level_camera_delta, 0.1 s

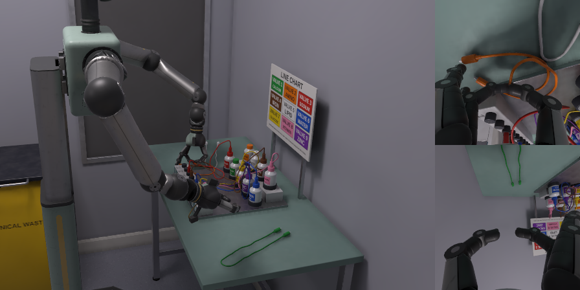R 73 765 1349, 75 47 46, -53 1 85, 24, tips 0 -22 129, 23 99 132, 0 20 131, -23 102 129. L -79 956 2054, -4 98 -21, 99 1 -17, 0, tips 0 10 130, 23 -78 145, 0 -4 131, -23 -78 145. Base. Camera 993, 1 39 92, 100 -3 0

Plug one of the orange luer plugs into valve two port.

R500500501500500500499t500500500i500504496m500500500r500499500 L499500500500500500501t500482486i500500500m500526477r500500500 B500500500
